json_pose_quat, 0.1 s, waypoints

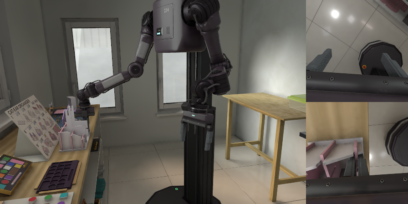R 471 -400 794, 0 0 -100, -94 35 0, 4. L 245 370 903, 17 3 -99, 17 -99 0, 110. Base. Camera 782 985 1251, -49 -84 -22, -86 51 -3
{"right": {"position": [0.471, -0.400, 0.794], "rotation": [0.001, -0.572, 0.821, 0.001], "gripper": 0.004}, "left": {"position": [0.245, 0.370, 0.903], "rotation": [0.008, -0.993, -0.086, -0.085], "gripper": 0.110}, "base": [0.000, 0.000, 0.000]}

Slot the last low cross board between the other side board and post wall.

{"right": {"position": [0.471, -0.400, 0.791], "gripper": 0.000}, "left": {"rotation": [0.009, -0.993, -0.084, -0.086]}}
